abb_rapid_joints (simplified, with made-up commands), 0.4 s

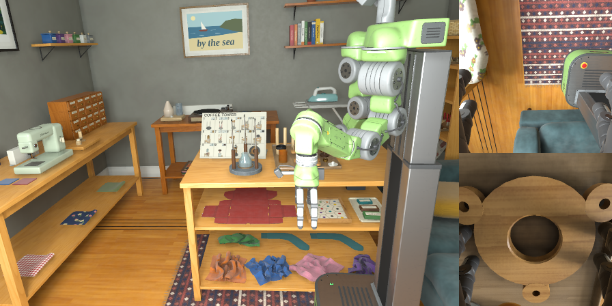R joints 60 -22 44 79 134 127 -20, 243 -498 29, 0 0 -100, -8 100 0, 126, tips 19 -73 146, 18 72 146, -18 73 147, -18 -73 147. L joints 48 -25 85 57 71 -161 114, 325 475 206, 1 0 -100, 0 -100 0, 126, tips 18 74 147, 18 -74 147, -18 -74 147, -18 74 147. Torso joints 742. Base. Camera 394 1386 685, 15 -94 -31, -99 -14 -5
T_ROB_R: MoveAbsJ [59.6,-21.6,44.3,79.2,134.1,127.4,-19.7], v10, fine, tool0;
T_ROB_R: g_MoveTo 126.1;
T_ROB_R: Set_thumb [18.8,-73.2,146.2];
T_ROB_R: Set_index [18.4,72.4,146.4];
T_ROB_R: Set_middle [-18.4,73.0,146.5];
T_ROB_R: Set_ring [-18.4,-73.0,146.8];
T_ROB_L: MoveAbsJ [47.9,-25.1,85.1,57.1,71.3,-160.9,113.5], v10, fine, tool0;
T_ROB_L: g_MoveTo 126.1;
T_ROB_L: Set_thumb [18.4,74.0,146.6];
T_ROB_L: Set_index [18.4,-74.1,146.5];
T_ROB_L: Set_middle [-18.4,-74.1,146.5];
T_ROB_L: Set_ring [-18.4,74.1,146.5];
Set_torso [741.9];
Set_base [0.0,0.0,0.0];

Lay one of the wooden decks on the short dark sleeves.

T_ROB_R: g_MoveTo 98.3;
T_ROB_R: Set_thumb [18.8,-61.5,146.8];
T_ROB_R: Set_index [18.4,60.0,147.1];
T_ROB_R: Set_middle [-18.4,61.0,147.3];
T_ROB_R: Set_ring [-18.4,-62.7,147.1];
